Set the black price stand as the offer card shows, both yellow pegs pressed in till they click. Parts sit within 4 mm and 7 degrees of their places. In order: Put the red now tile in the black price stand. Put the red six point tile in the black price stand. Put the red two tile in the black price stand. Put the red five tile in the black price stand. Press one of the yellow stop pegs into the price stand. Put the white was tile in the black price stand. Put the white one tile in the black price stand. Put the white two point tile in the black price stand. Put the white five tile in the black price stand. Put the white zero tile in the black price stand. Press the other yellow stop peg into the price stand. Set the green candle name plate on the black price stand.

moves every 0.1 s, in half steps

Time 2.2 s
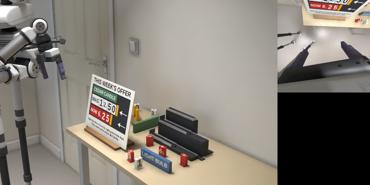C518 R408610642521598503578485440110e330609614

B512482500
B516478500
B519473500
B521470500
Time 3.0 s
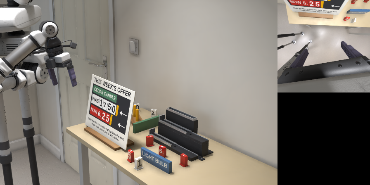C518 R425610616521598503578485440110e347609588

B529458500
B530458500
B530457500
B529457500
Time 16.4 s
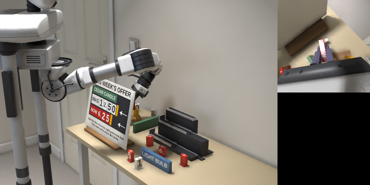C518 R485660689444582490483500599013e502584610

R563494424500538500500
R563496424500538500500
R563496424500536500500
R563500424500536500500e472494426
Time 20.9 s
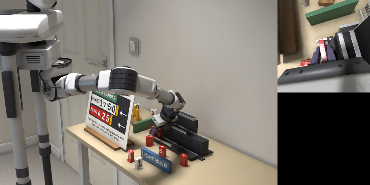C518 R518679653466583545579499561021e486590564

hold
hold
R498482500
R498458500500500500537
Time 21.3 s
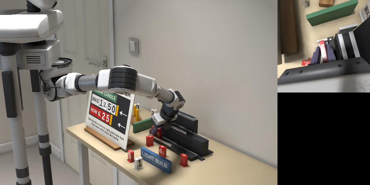C518 R517676653466583545579499561021e486589564

R501438492498502500500e480456495
R502432482496508499500e472460484
R506452471494520497500e463484463
R507480463493530495500e458502452
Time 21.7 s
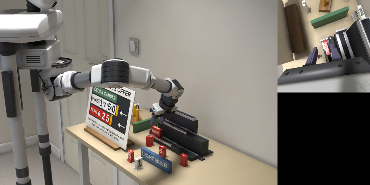C518 R518665648473585545585500552048e480582560

R509494463491534495500e460506456
R509498465490536497500e462496467
R507500465490536497500e464494471
R507500465488536496500e466500471
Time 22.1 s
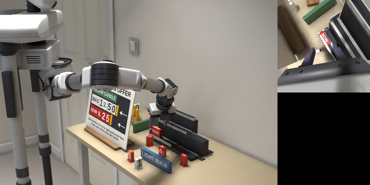C518 R520664640487589544596500527058e471582551

R507502463488536496500e468508471
R509502463488536498500e469506474
R507502463488536498500e472496482
R505504462488536500500e474498482
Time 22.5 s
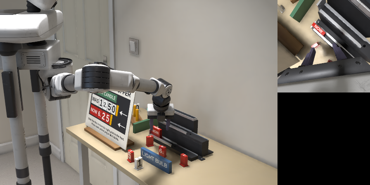C518 R521665632500593538600500500058e464583546

R505504462488536500500e478510481
R507504463488536500500e482508485
R505504462490536503500e482504487
R505506462490536503500e485498492
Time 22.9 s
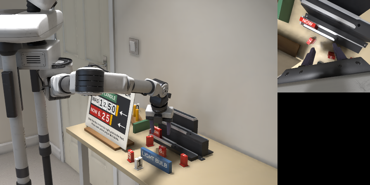C518 R523666623508595529596500473058e460584543

R505506462489536505500e489496494
R503508462489536505500e491502495
R503508462489536505500e492498497
R503510464489536505500e497488504
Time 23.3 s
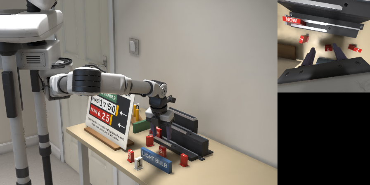C518 R524667615512598519585500447058e457584541

R503518462491530505500
R503524466493520505500
R503516478495510503500
R501506494
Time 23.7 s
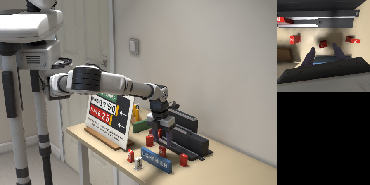C518 R524671609511599513577500437058e457583542

hold
hold
R502520502502502500500
R503540505
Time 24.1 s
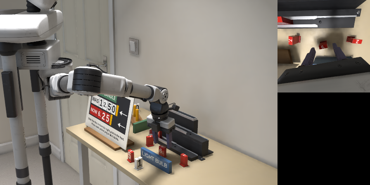C518 R524674610511598514577501436058e458584542

R503544505500502500500
R501538504
R500528502500502498500
R500516502
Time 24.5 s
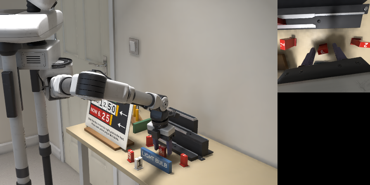C518 R525681610512598514576500435058e461588542

R500508502500500500500
hold
hold
R500500500500500500460
R500500500500500500460
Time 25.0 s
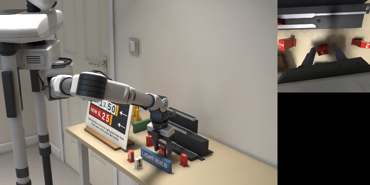C518 R525682611511598513576500435058e461588542

R500500500500500500460
R500500500500500500460
R500500500500500500462
hold
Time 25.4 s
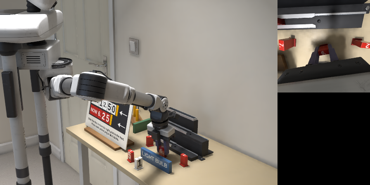C518 R525682611511598513576500435029e461588542

R500496500
R500478500
R506460501500502500500
R531456512500510500500
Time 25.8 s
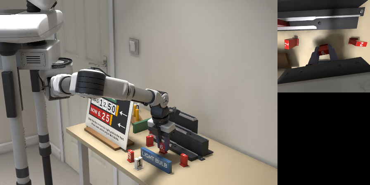C518 R526676611512598513575500434029e460586542

R556460522500518500500
R571474530500522500500
R572490534500522500500
R554506532500516500500
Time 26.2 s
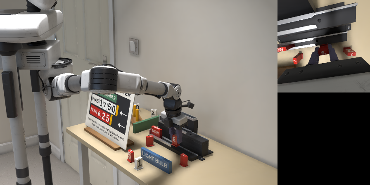C518 R541672618513598512564501423029e470585550

R533518525500510498500
R516514514500506498500
hold
hold
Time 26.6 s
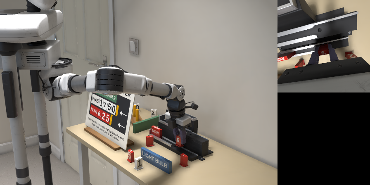C518 R544674620514598511561500421029e475587553

hold
hold
R493512507
R488524515498500500500
R488522516
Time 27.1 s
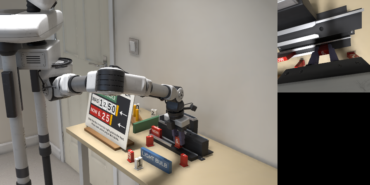C518 R542677622514598511561500421029e476587554

R490512513
R488506513
R488504515
R483504522
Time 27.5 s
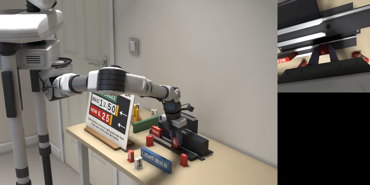C518 R540678625514598510561499421029e477587555

R478504527
R468504540
R463504547
R468504542
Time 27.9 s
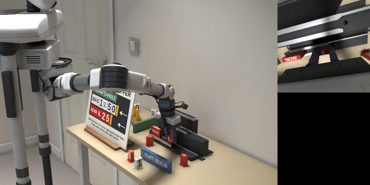C518 R534678633515598510561499421029e479585557

R476504529
R481504524
R483504520500500500510
R490504511500500500508
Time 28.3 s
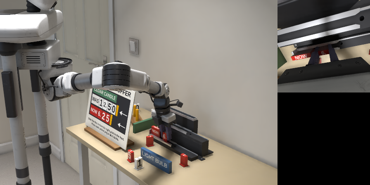C518 R529678639515598511561499421029e480585560

hold
hold
hold
hold
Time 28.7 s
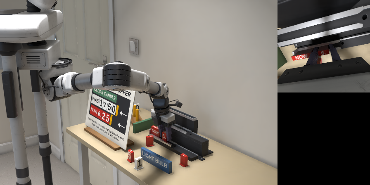C518 R529679639514598511561500421037e481585560

hold
hold
R500478500
R500454500500500500505e487490490
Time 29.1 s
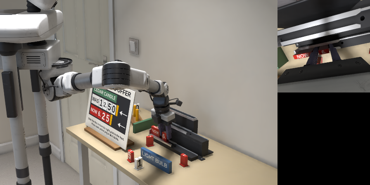C518 R529675639515598511561499421037e480584560

R504432499500504498500e483502479
R512422498503510496500e483506479
R525430493505520493500e482492485
R536448491507530491500e487486494
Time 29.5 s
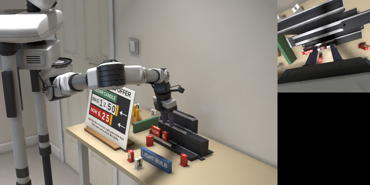C518 R533660638520597511552499415042e476583556

R542462488506534489500e493508489
R542470486506534487500e497514492
R543478484506536485500e497502495
R543482484504536484500
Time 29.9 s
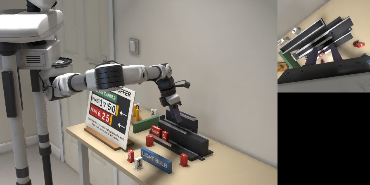C518 R541654635531595510531500405042e475584554

R545484480502534484500
R544486476502534484500
R542490473502534486500e505504505
R540492471500534486500e510524499
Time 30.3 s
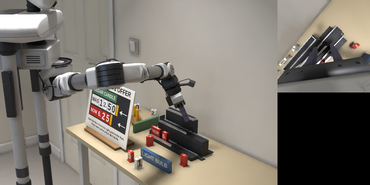C518 R550651630542591502505500400042e475582555

R539496467498536484500e510520501
R535502462498536484500e506506503
R526506457498534486500e503500505
R516510454496534485500e502500502
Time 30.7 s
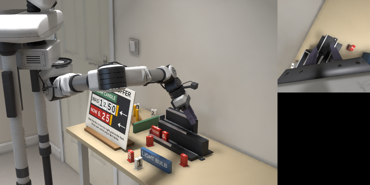C518 R558652621552584487475500403042e477585556

R505514452494534485500
R494518455494534485500
R486520458494536487500
R479520461492536487500
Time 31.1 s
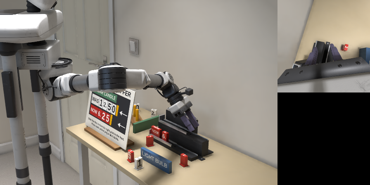C518 R557656611554578469450500413042e477586556

R473520464490534486500
R470520468491534489500
R468522469491536489500
R466524469489536490500
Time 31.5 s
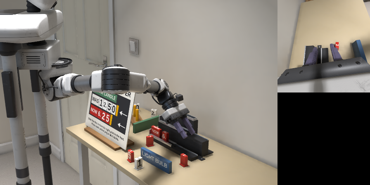C518 R550660604551570450429501430042e480588558

R462526471487534490500e521506521
R460530470487532492500e521504523
R467534473491524495500e516512514
R477536479494514497500
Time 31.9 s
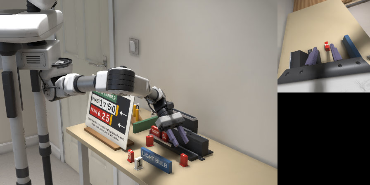C518 R543666598543564436417500444042e484590561

R487524488498506500500
hold
hold
R500500500
R500504498
